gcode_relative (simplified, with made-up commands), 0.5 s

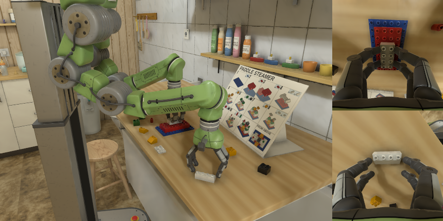R 425 -324 887, 0 0 -100, -87 50 0, 67, tips 18 -42 147, 18 42 147, -18 42 147, -18 -42 146. L 370 46 915, -1 0 -100, -33 95 0, 25, tips 19 19 146, 18 -21 146, -18 -21 146, -18 19 146. Base. Camera 221 -983 1360, 10 93 -36, 99 -11 -2

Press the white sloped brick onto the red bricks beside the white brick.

T1 G91 G1 X0.3 Y0.0 Z-5.1 A0.0 B0.0 C0.0 S61.8
T1 M100 (thumb) 0.0 0.5 0.1
T1 M100 (index) 0.0 -0.3 -1.0
T1 M100 (middle) 0.0 -6.7 0.0
T1 M100 (ring) 0.0 6.9 0.0
T2 G91 G1 X0.1 Y0.1 Z-4.9 A0.0 B0.0 C0.0 S9.6
